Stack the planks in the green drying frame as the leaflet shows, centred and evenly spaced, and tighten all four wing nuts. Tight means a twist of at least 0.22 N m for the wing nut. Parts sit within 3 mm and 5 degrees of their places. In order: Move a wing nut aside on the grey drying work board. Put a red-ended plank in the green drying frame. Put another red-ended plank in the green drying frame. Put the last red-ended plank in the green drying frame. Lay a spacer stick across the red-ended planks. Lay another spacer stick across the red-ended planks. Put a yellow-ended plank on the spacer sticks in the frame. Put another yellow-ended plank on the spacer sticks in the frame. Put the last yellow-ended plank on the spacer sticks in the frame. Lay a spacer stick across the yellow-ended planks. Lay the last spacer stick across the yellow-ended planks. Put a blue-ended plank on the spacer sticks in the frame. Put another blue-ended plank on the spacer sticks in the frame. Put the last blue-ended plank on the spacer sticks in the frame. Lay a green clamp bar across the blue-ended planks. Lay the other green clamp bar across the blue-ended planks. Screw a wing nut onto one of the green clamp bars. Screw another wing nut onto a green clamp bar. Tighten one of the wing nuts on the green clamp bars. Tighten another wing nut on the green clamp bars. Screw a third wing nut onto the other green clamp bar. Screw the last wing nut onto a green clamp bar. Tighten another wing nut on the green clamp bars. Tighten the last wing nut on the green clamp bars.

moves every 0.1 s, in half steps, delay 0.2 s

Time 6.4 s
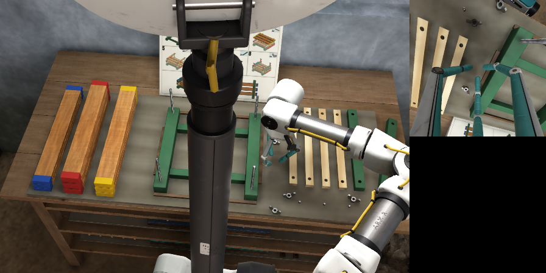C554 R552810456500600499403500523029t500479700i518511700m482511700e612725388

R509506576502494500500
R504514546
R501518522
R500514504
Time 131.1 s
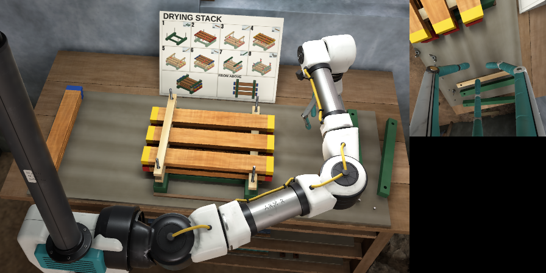C554 R586787471498600499584502553047t500470699i526515699m474515700e570724381

R581584499501574496500e486522532
R555590497501558496500e490530533
R533584498503540496500e493528521
R512564498503522496500
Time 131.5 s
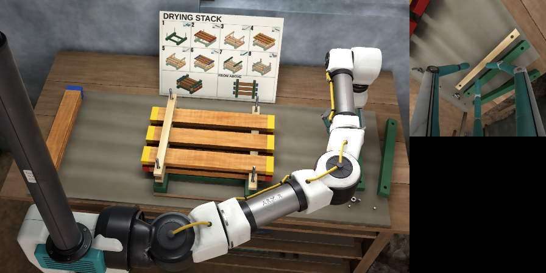C554 R605799471499600499600502508047t500470699i526515699m474515700e569727386

R502544498
R498522498
R496508497
hold
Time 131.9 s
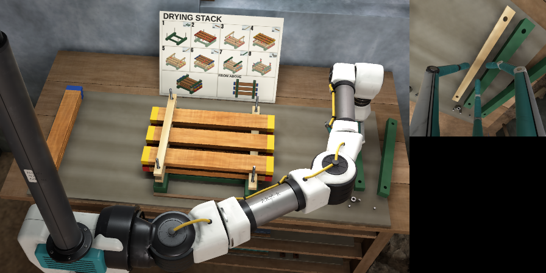C554 R610812471500600499599500490047t500470699i526515699m474515700e568731388

R497496496500500500500
R496496497
hold
hold
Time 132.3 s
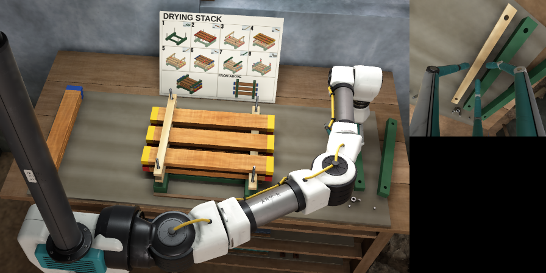C554 R610813471500600500599500490047t500470699i526515699m474515700e568732388

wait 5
R495496495
hold
hold
hold
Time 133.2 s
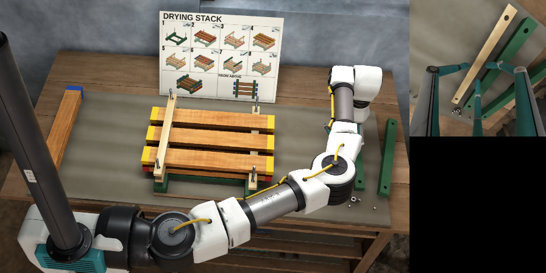C554 R610814471500600500599500490047t500470699i526515699m474515700e568732388

hold
R496506497
R496516497
R496524497
R498524498
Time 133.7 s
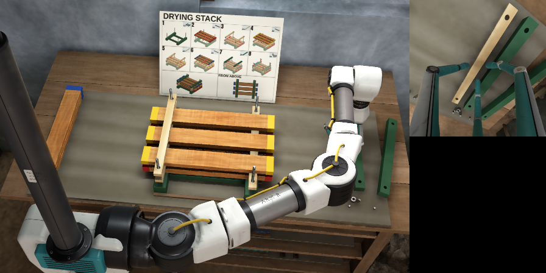C554 R609814471500600500599500490047t500470699i526515699m474515700e568732388

R498520498
R496514497
R496506497
hold
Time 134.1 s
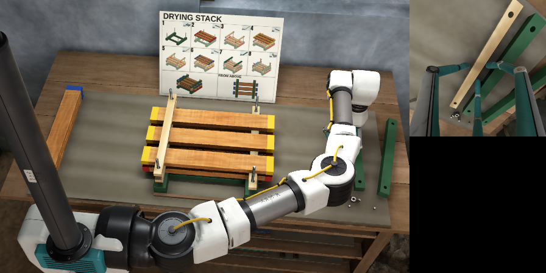C554 R610819471500600500599500490047t500470699i526515699m474515700e568733388

hold
Rt500502500i498499500m503498500
Rt500508500i493497500m508496500
Rt500512500i490495500m511494500
Rt500511500i490495500m509495500
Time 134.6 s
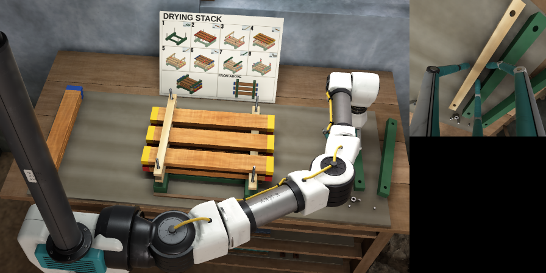C554 R609820471500600500599500490044t500471699i525514699m476514700e568734388

Rt500499500i497497500m500499500
Ri496496500
Rt500507498i497496499m506495498
Rt500513497i491494496m512492496
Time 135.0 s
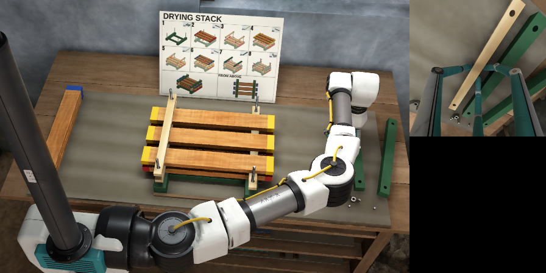C554 R609820471500600500599500490030t500477700i517511700m482511700e568734388

Rt500516496i487492495m516490495
Ri488490495m511490495
Ri493490497m506490497
Ri499490498m502490498
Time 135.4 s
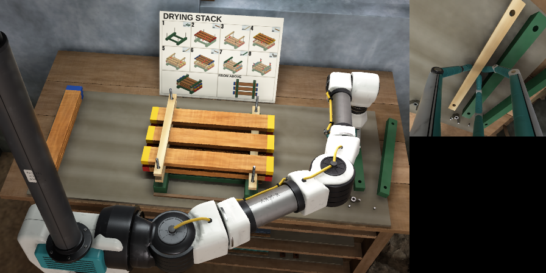C554 R609820471500600500599500490020t500478700i510510698m491510698e568734388

Rm501489498
hold
R496494497i500489498m501489498
R496482497
R496466497m500489498
R494438497i494493497m507492496
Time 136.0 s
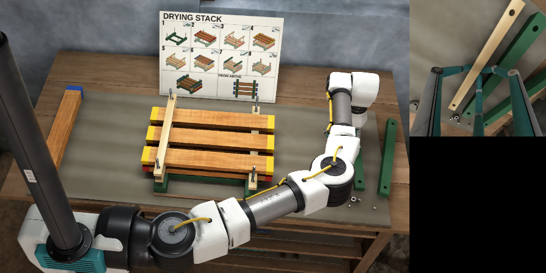C554 R609820471500600500599500490019t500478700i509509697m491509698e568734388

R490416497
R482394496
R473380494e500462498
R459374492
